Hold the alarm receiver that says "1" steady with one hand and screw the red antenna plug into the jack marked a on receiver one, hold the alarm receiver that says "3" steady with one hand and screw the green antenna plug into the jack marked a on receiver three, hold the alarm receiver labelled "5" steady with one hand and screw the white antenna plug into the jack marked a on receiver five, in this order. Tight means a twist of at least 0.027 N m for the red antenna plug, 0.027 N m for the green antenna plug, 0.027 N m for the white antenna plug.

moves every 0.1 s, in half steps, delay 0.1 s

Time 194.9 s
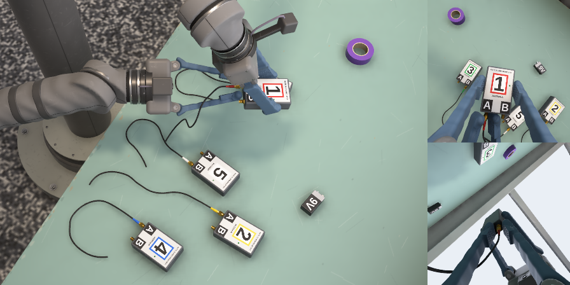C564 R514732390600508505499450587014e367742383 L528733386542591502504500400054e524661464

hold
hold
hold
R498500501522502502500
R498500501566504505500
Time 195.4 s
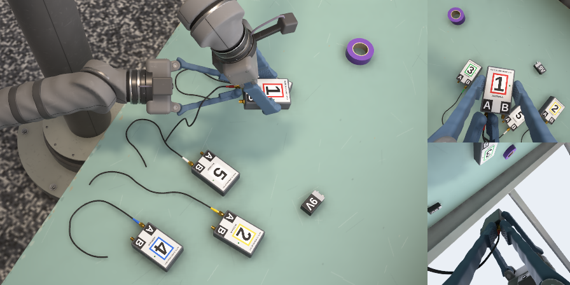C564 R514732390600508505499450587007e367742383 L528733386542591502505500400054e524661464

R500500500610508507500
R500500500634510508500
R500500500640512508500
R500500500642512507500
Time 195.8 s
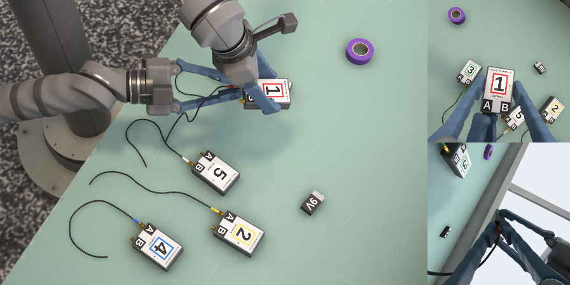C564 R514732390600508505504413549007e368746391 L528733386542591502505500400054e524661464

R500500500642512507500e533538620
R500500500640512508500e541530623
R500500500640512508500e547520623
R500498500640512508500e552510619
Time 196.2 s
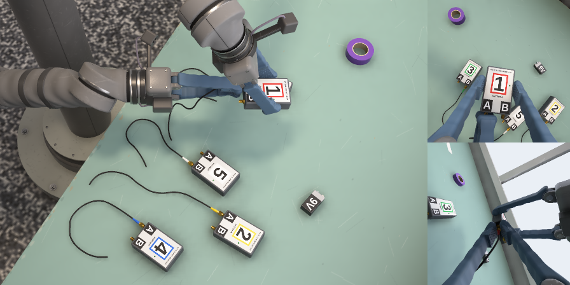C564 R514732390600508506510411455007e376754415 L528733386542591502505500400054e524661464

R500500500642512507500e556502611
R500500500642512507500e537498574
R500500500642512507500e520498540
R500500500640512508500e504500511
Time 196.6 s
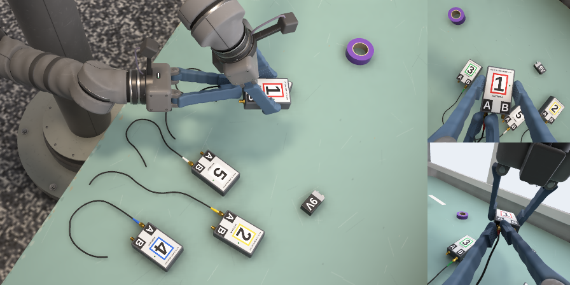C564 R514732390600508506508468406007e382754428 L528733386542591502505500400054e524661464

R500498500640512508500e501500504
R500498500642512507500e501500502
R500498500643512509500e500500500
R500498500643512509500e498500494
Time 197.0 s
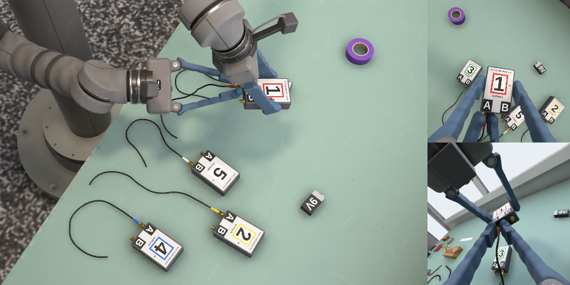C564 R514732390600508505499560420007e383754430 L528733386542591502505500400054e524661464

R499500498642510507500e499500498
R499500498642510507500e499500498
R500500500642510507500e500500500
R500500500643512509500e500500500
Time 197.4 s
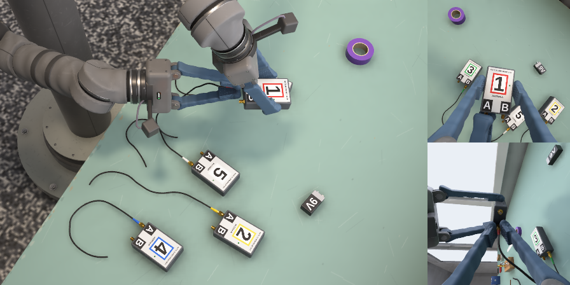C564 R514732390600508505493598484007e383754430 L528733386542591502505500400054e524661464

R500500500643512509500e499500498
R500500500643512509500e498500494
R499500498621508507500e499500498
R499500498576506503500
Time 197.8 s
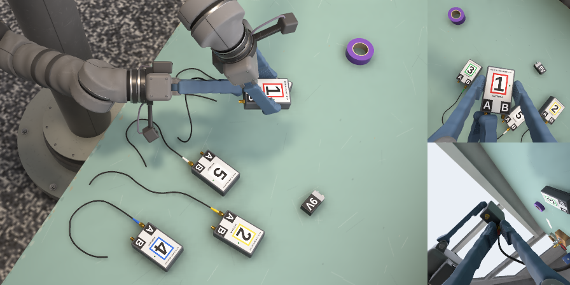C564 R514732390600508505491576565007e383754430 L528733386542591502505500400054e524661464

hold
R500500500509500501500
hold
hold
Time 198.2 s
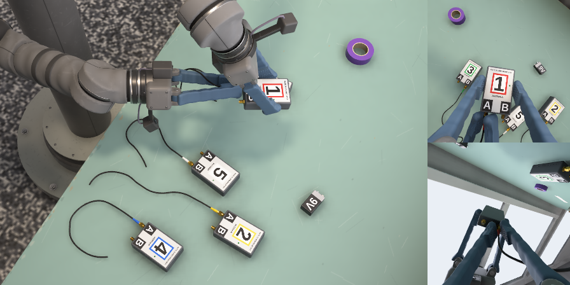C564 R514732390600508505492550586007e384754431 L528733386542591502505500400054e524661464

hold
R500500500500500500510
R500500500500500500509
hold
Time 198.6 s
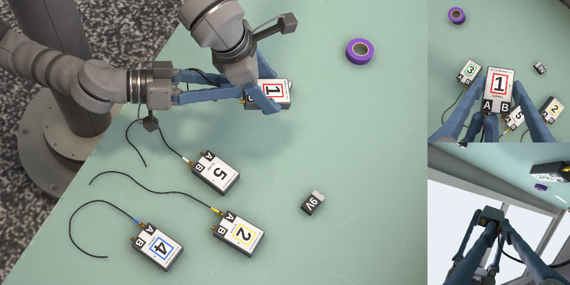C564 R514732390600508505492550586007e384754431 L528733386542591502505500400054e524661464

hold
hold
hold
R498500501494498500500
